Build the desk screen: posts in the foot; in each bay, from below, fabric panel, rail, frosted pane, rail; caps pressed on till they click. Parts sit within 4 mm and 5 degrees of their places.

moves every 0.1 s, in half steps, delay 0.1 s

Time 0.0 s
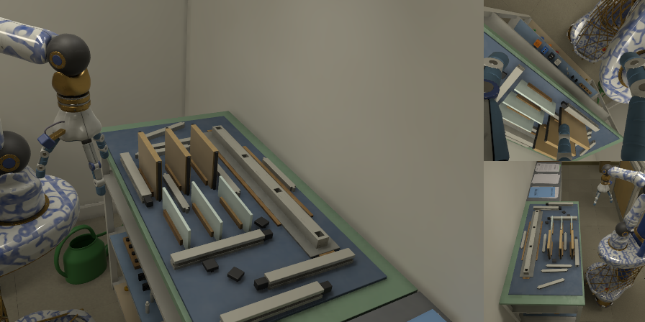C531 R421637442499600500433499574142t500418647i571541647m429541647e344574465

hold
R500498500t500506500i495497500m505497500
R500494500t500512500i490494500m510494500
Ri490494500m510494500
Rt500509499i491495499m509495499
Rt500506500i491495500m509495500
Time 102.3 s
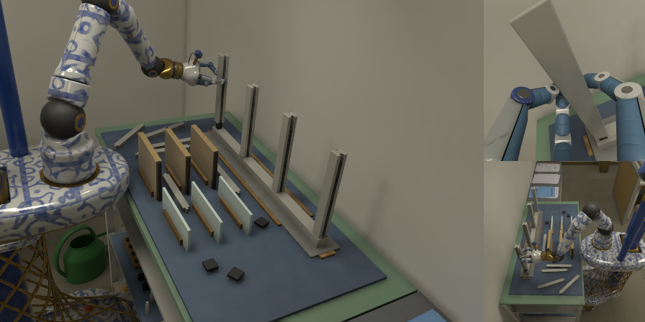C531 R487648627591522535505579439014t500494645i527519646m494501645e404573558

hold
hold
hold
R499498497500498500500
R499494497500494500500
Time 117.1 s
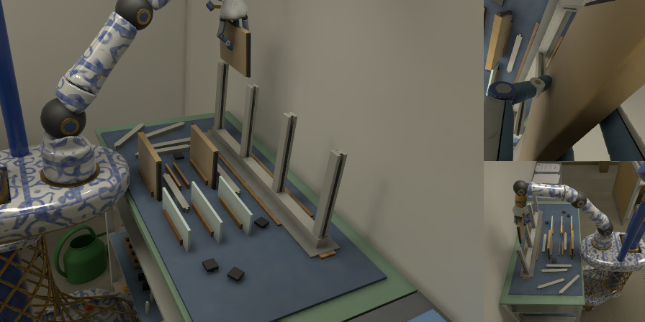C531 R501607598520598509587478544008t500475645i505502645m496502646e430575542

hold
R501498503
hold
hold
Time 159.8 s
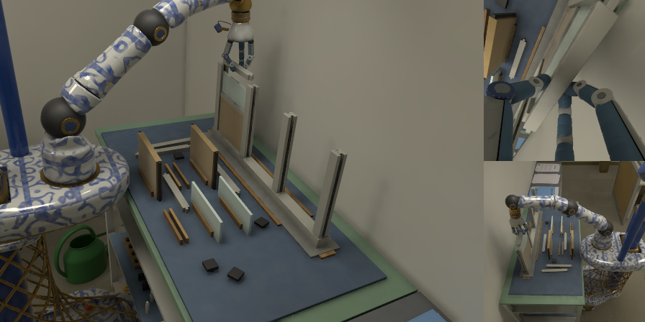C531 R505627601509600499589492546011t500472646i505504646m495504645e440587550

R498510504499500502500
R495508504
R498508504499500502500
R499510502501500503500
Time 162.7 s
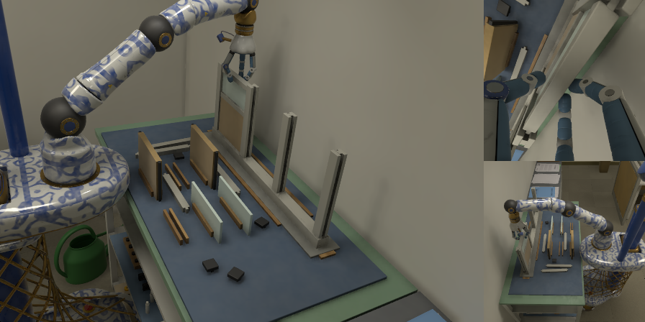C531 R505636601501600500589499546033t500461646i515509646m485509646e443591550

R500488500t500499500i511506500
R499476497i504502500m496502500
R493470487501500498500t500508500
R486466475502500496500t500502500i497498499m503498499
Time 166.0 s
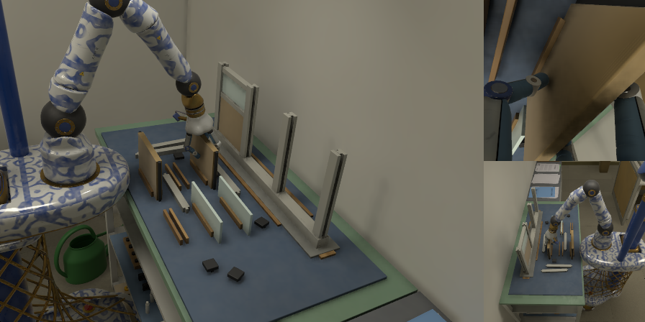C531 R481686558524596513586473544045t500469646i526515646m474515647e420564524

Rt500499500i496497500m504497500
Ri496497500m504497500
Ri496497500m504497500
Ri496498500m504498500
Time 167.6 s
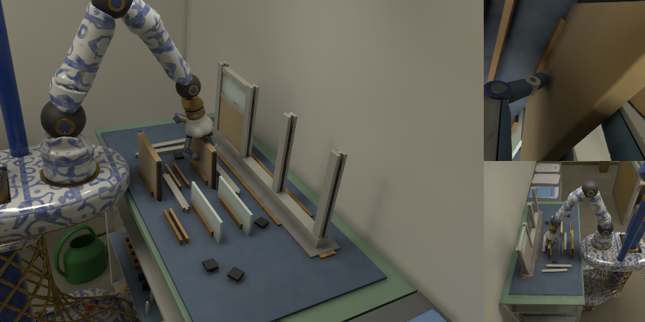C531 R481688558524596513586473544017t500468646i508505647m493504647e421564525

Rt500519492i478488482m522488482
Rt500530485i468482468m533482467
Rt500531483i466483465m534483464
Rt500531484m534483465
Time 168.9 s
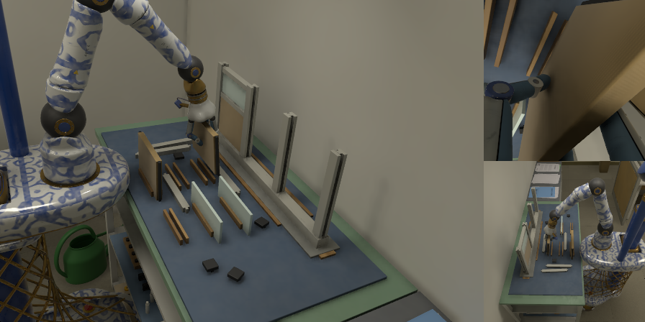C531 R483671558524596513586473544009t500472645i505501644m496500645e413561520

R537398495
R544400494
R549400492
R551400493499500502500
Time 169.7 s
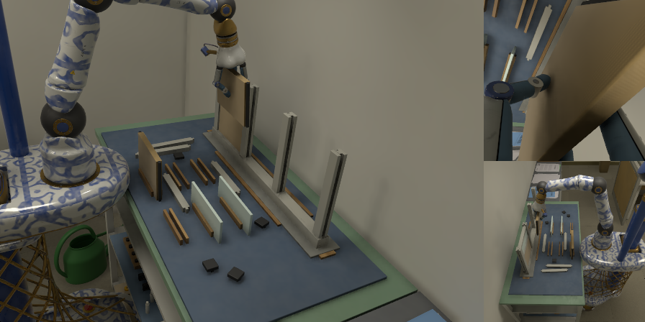C531 R502627555523597512586474544009t500472645i505501644m496500645e412560518

R560416494
R568434491
R573450491500500500500
R570470492499500502500
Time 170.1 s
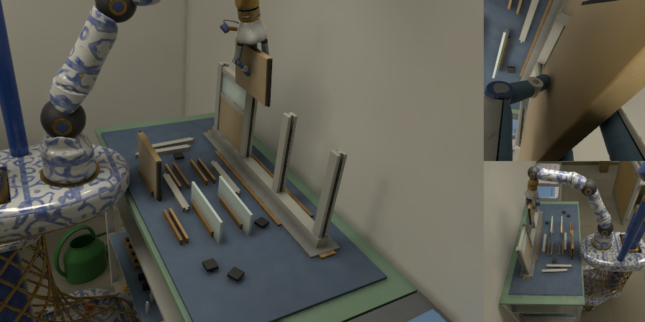C531 R516609553522597512586475544009t500472645i505501644m496500645e425565520

R563486493
R546494495
R529500497
R514500499
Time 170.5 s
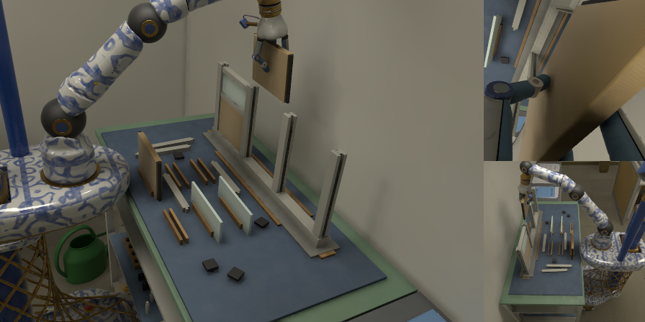C531 R528606552521597512586476544009t500472645i505501644m496500645e442577524

hold
hold
hold
R501514498503500504500
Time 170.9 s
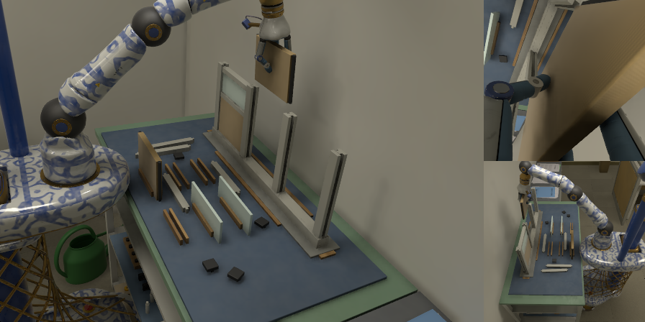C531 R529606552522597512586475544009t500472645i505501644m496500645e444580524

R501528498504500509500
R501524498502500508500
R502514501500500504500
R502510501
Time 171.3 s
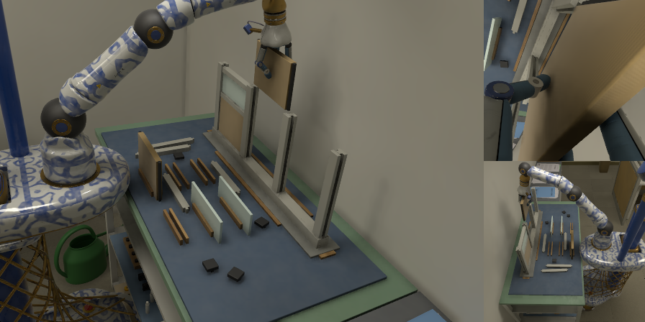C531 R529611552517598513587479544009t500472645i505501644m496500645e446581524

R502512501499500502500
R502510496498500504500
R503508495
R502508496
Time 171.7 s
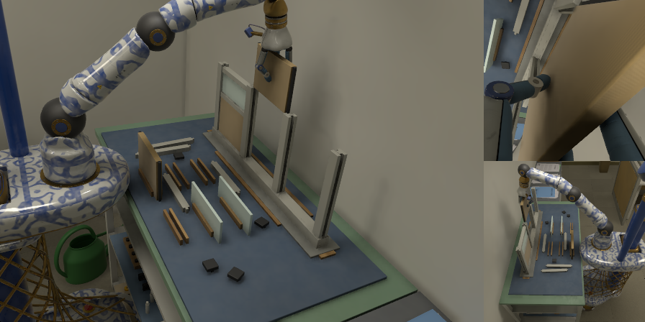C531 R530614551515598512588481544009t500472645i505501644m496500645e447582524

R500510500497500501500
R500506504495500502500
R499506506495500502500
R498504504
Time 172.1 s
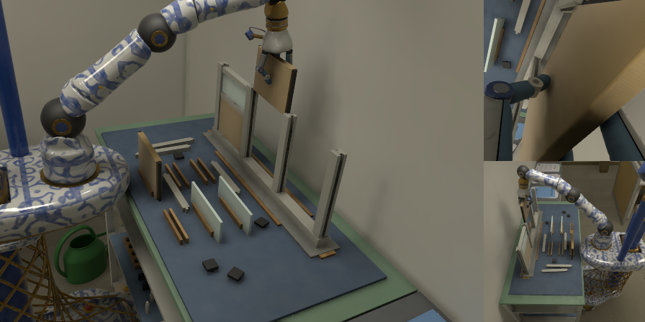C531 R530616552514598510588483545009t500472645i505501644m496500645e448583525

R497500501498500499500
hold
R500498500
R500500500
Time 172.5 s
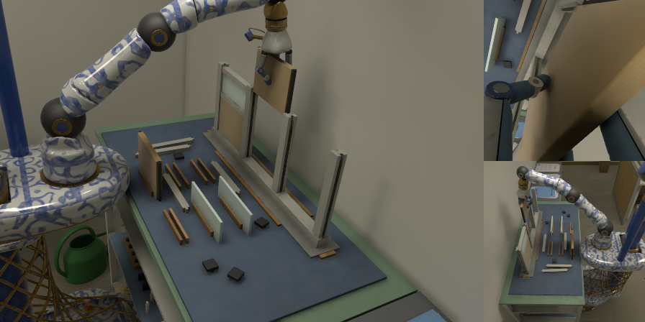C531 R530616552515599509588483545009t500472645i505501644m496500645e448583526

R500508500
R499520502
R497538501498500499500
R498554499
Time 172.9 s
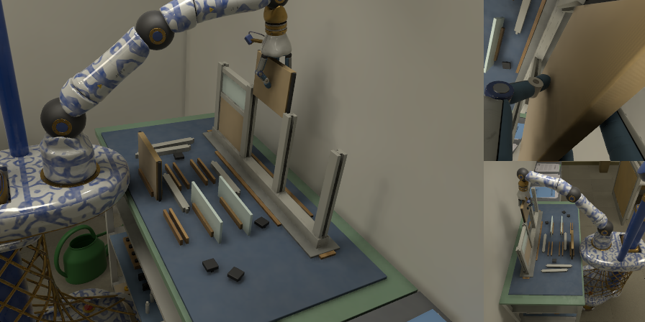C531 R530620552515599509588483545009t500472645i505501644m496500645e447582525

R498564499498500499500
R498570499
R497572501
R498572499
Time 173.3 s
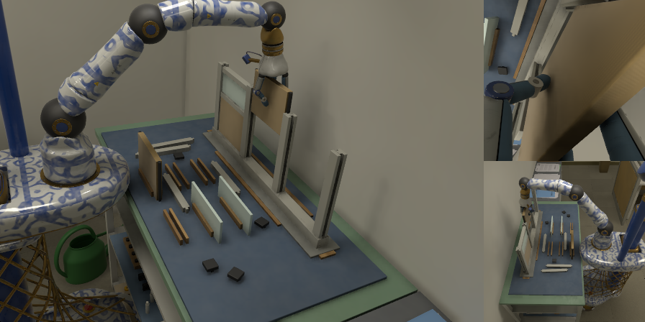C531 R530635552515599507588483545009t500472645i505501644m496500645e443578524

R500572500
R500574500e506506492
R498572499
R498572499
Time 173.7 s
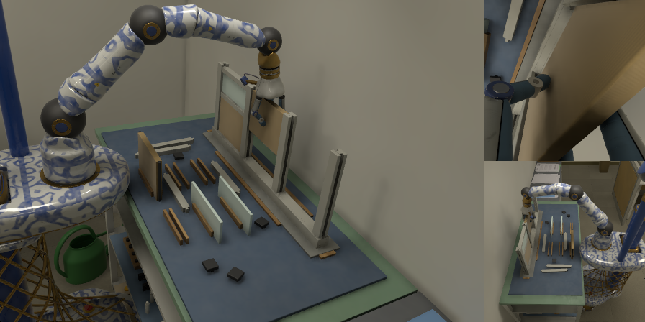C531 R530650552515599507588483545009t500472645i505501644m496500645e443578524

R499572502
R500572500
R498566499
R498558499
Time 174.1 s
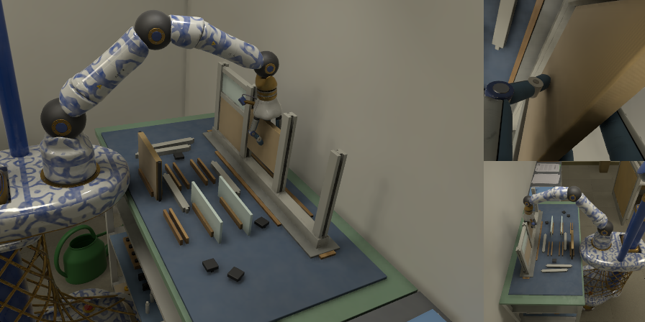C531 R530669552515599507588483545009t500472645i505501644m496500645e446581524

R500542500
R500526500
R498516499
R498510499
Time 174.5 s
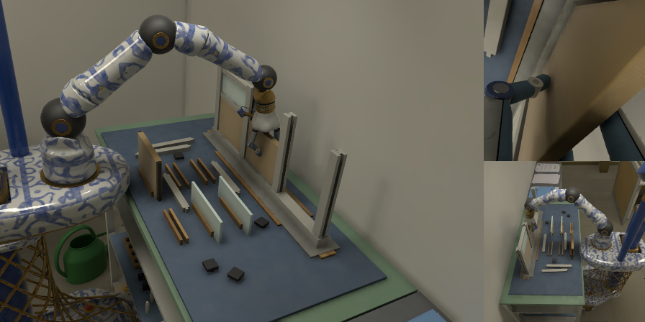C531 R530678552515599507588483545009t500472645i505501644m496500645e449584524

hold
hold
R500502500i467483468m533483467
R500504500t500522490i478489480m522489480
Rt500506498i503504497m497504497
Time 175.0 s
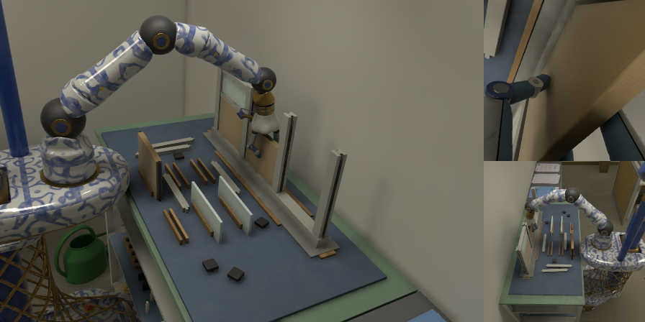C531 R530679552515599508588483545009t500472645i505501644m496501645e449584525

Rt500495501i522515502m478515502
Rt500493502i524515503m476515503
Rt500491502i522512503m478512503
Rt500495501i511506501
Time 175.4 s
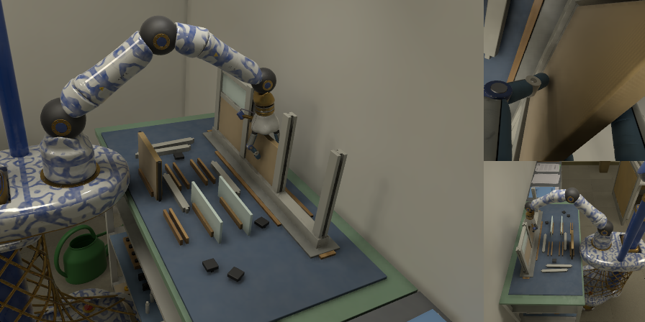C531 R530679552515599507588483545040t500468646i523513646m478513646e449585525

Rt500499500
R500496500m498501500
R500488500
R500474500
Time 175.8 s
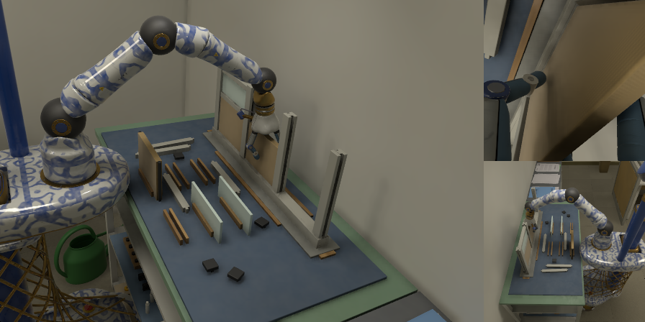C531 R530679552515599507588483545053t500465647i529517646m470517646e449584525

R500456500
R498438499
R498418499
R497400501
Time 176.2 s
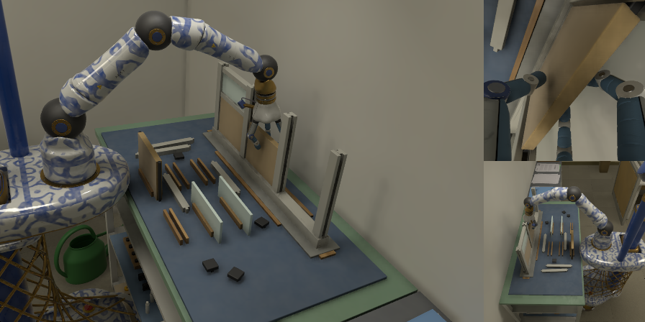C531 R530667552516599508588483545053t500465647i529517646m470517646e447582524

R491396500
R484398496499500502500
R468410492500500504500
R451428490499500506500
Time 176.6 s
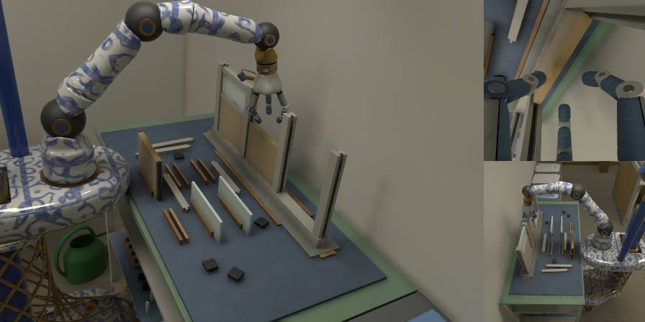C531 R528647552515599507588483545053t500465647i529517646m470517646e441576523

R437458487496500507500
R431490486496500507500
R437528487496500507500
R448560488496500507500
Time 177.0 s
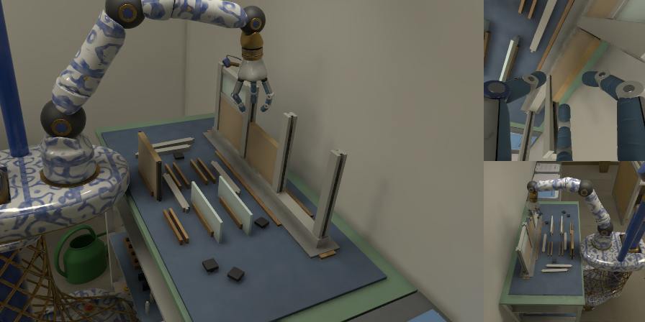C531 R515637549512599506588487545053t500465647i529517646m470517646e430569520

R465586493
R478600495
R487606495499500502500
R488610496
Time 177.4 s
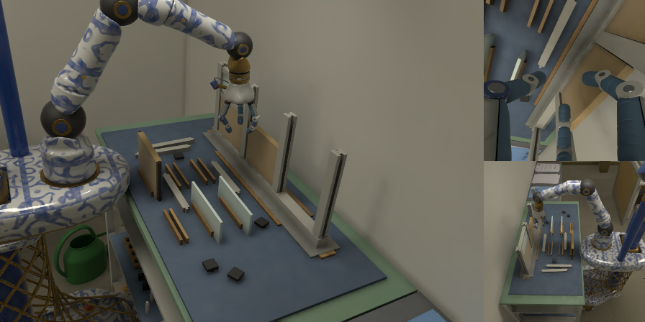C531 R506655547509600504589490545053t500465647i529517646m470517646e427567520

R489608499
R491602500500500500500
R492586498
R494570499
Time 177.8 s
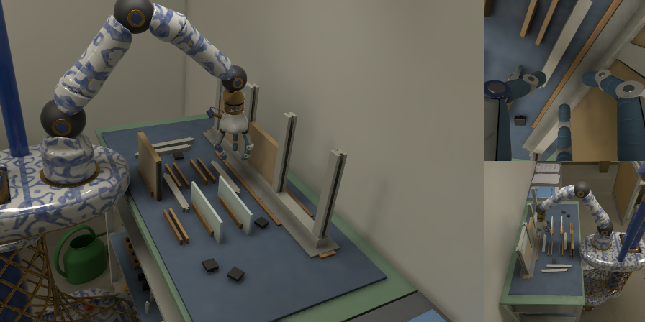C531 R503682547507600504589492546053t500465647i530517646m470517646e435572522

R494546499500500500500
R496528498
R498512499
hold
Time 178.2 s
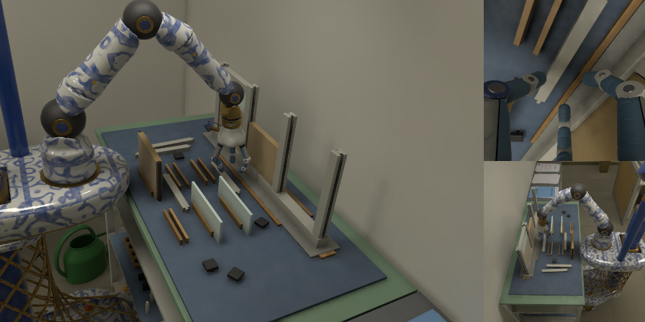C531 R502691546507600504589492546053t500465647i530517646m470517646e439575523

hold
R500506500
R500516500
R500526500
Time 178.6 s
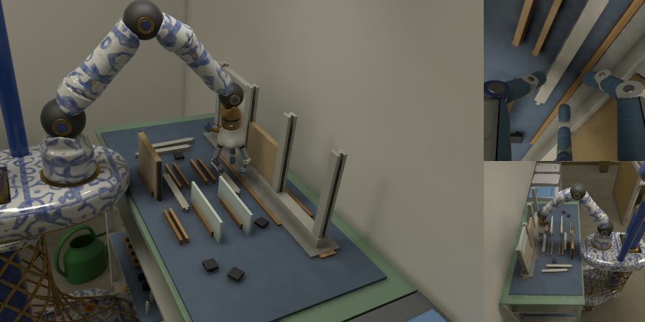C531 R502692546508600504589491546053t500465647i530517646m470517646e440576524

R500534500t500503500i498499500m502499500
R502538501t500505500i496498500m504498500
R500538500t500505500
R500528500t500505500i496498500m504498500
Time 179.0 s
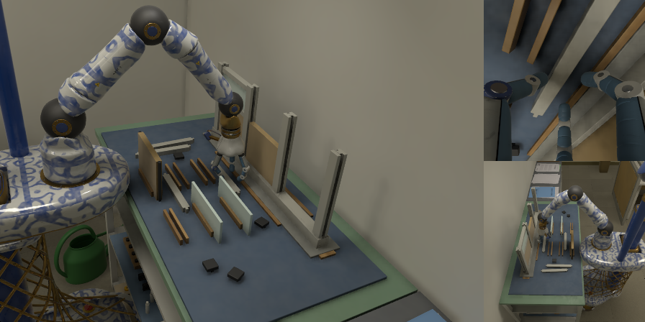C531 R503700547507600504589492546047t500469647i527516646m472516646e444579525

R500518500t500505500i496498500m504498500
Rt500501500i496498500m504498500
Rt500499500i496498500m504498500
Rt500498500i496497500m504498500
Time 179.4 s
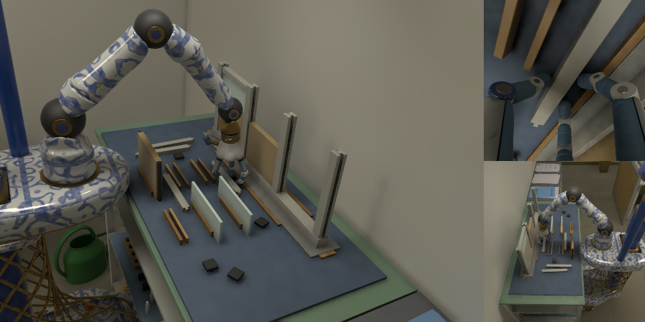C531 R503703547507600504589492546038t500472647i523514646m477514646e446581525

Ri496497500m504498500
Ri496497500m504497500
Ri496498500m504497500
Ri496498500m504497500
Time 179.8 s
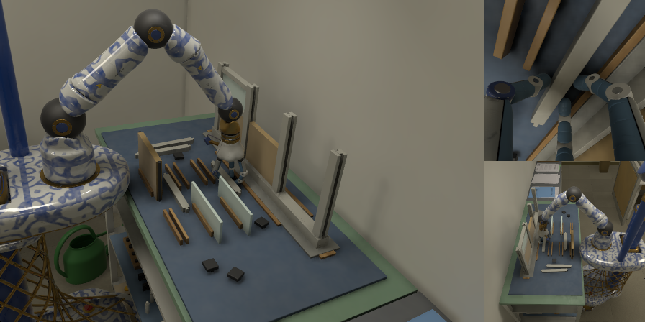C531 R503703547508600504589492546032t500471647i519511646m481511646e446581525

Ri496498500m504498500
Ri496498500m504498500
Ri496498500m504497500
Ri496497500m504497500
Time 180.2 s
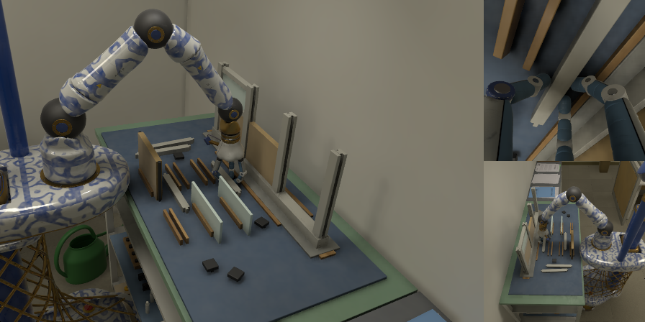C531 R503703547508600504589492546027t500471647i515509647m485509647e446581525

Ri496497500m504497500
Ri496497500m505497500
Ri500500499m505497500
Rm506496499
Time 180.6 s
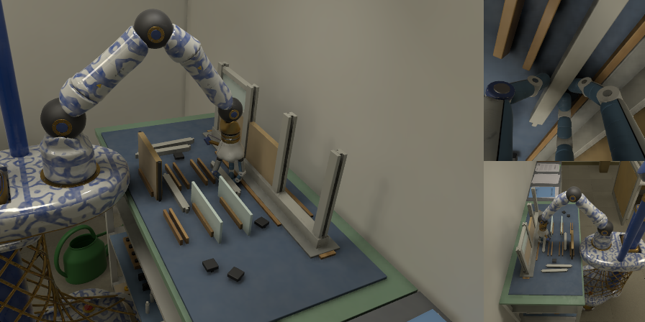C531 R503703547508600504589492546021t500471647i511507647m489507647e446581525

Rm506496499
hold
Rt500513496i485491492m516490489
Rt500525489i472483479m528482475
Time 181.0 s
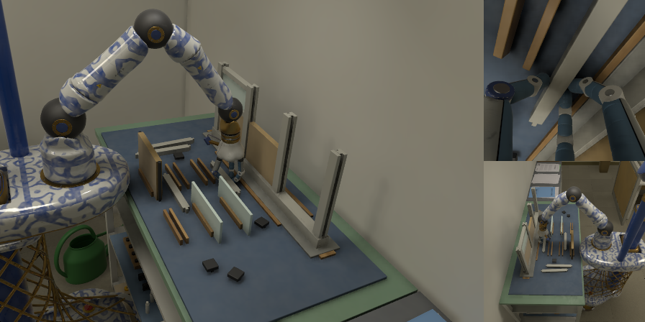C531 R503703547508600504589492546019t500470647i512507646m493506648e446581525

Rt500533482i466480468m534478463
R500500500i469482470m531479466
Rt500533482i469482470m532479466
R500498500t500532483i469481471m532479466
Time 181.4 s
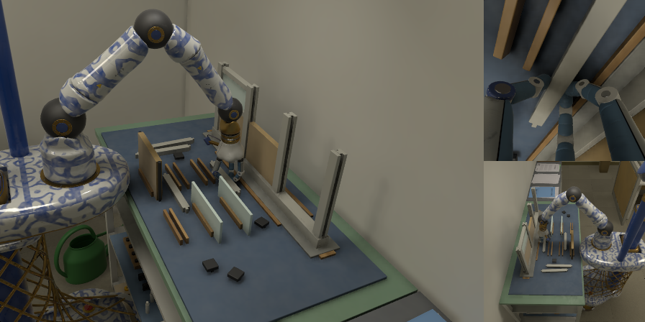C531 R503703546508600504589492546011t500473646i506505643m497505645e446581525

R500488500
R500476500
R502456501
R504436500
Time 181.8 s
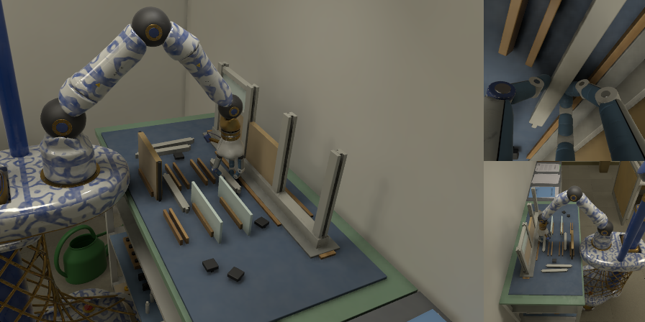C531 R503699546508600504589492546011t500473646i506505644m497505645e444580525

R507414499
R513400500500502500500
R520392501
R522390501
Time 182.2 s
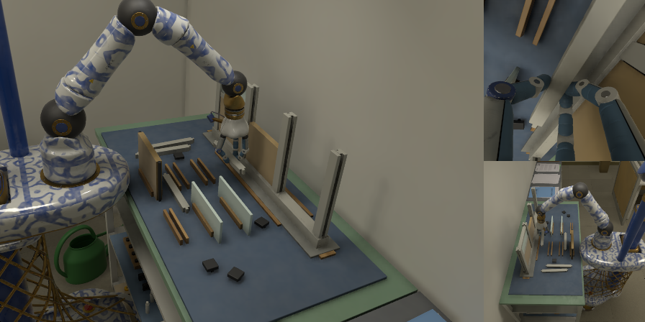C531 R505680547508600504589491545011t500473646i506505644m497505645e437573523

R524390502500502500500
R527390501
R527388501502502501500
R527390501
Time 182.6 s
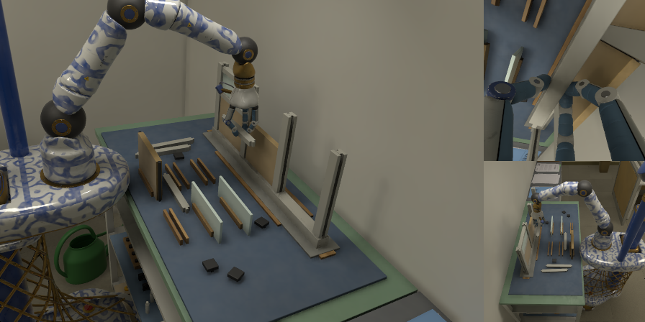C531 R510655547508600504589491544011t500473646i506505644m497505645e431569521

R530394500500502500500
R536398501501502498500
R545414501501502498500
R552432501501504498500
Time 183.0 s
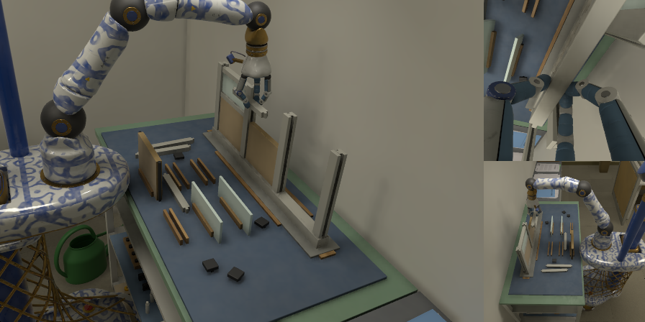C531 R517632547509599505590490542011t500473646i506505644m497505645e433570521

R556456501
R554474502501504498500
R543490500
R530498500
